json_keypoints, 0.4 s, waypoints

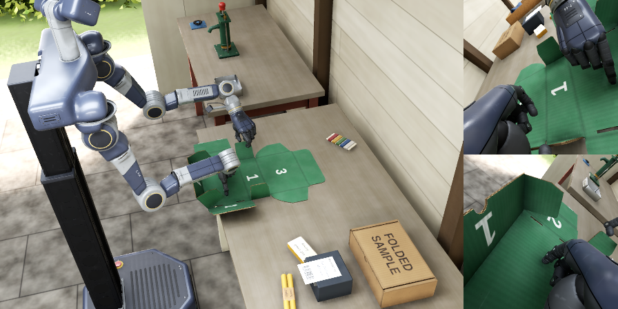R 453 -10 15, 1 1 -100, 3 100 1, 65, tips 17 -9 122, 15 98 125, 6 44 74, -10 40 66, -21 39 60. L 571 130 72, 5 -13 -99, -29 95 -13, 27, tips 16 -18 106, 16 -77 107, 6 -44 74, -10 -40 66, -21 -39 60. Base. Camera 257 -1456 1314, 13 77 -62, 97 -22 -8
{"right": {"points": [452.1, -12.0, 134.6, 451.7, -53.0, 14.1, 454.5, 32.0, 15.2], "thumb": [17.3, -9.1, 122.2], "index": [15.0, 98.2, 125.3], "middle": [6.2, 43.8, 74.1], "ring": [-9.9, 40.1, 66.2], "little": [-21.3, 39.1, 59.5]}, "left": {"points": [565.6, 144.7, 190.5, 564.5, 151.8, 68.4, 577.8, 107.4, 74.7], "thumb": [16.2, -18.5, 106.1], "index": [16.1, -76.8, 107.3], "middle": [6.1, -43.7, 74.2], "ring": [-9.9, -40.3, 66.4], "little": [-20.9, -39.1, 60.0]}, "base": [0.0, 0.0, 0.000]}

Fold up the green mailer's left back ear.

{"right": {"points": [451.1, -10.9, 125.2, 449.5, -53.7, 6.0, 452.3, 27.3, 4.5], "thumb": [17.4, -8.3, 122.5], "index": [15.5, 90.9, 126.7], "middle": [6.3, 43.8, 74.2], "ring": [-9.9, 40.1, 66.3], "little": [-20.5, 39.1, 59.5]}, "left": {"points": [566.4, 96.4, 189.8, 563.9, 103.2, 67.8, 577.8, 58.8, 74.0], "thumb": [16.5, -17.7, 106.0], "index": [16.1, -76.9, 107.3], "middle": [6.2, -43.7, 74.9], "ring": [-10.0, -40.9, 66.3], "little": [-20.6, -39.1, 60.0]}, "base": [-0.1, -0.1, 0.000]}
